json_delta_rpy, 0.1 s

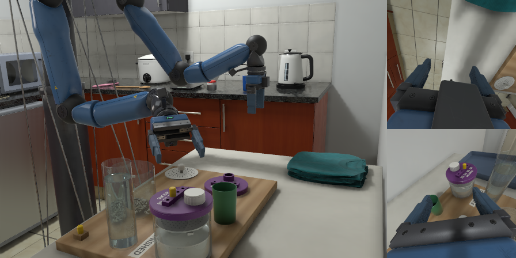R 589 -349 186, 63 -66 -41, -73 -68 -1, 94. L 597 230 184, 0 0 -100, 0 -100 0, 94. Base. Camera 996 -1082 456, -44 87 -25, 90 44 -4

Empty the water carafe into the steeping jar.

{"right": {"position": {"x": -17.0, "y": -15.8, "z": 0.4}, "rotation": {"roll": 0.5, "pitch": 0.4, "yaw": -0.9}}}
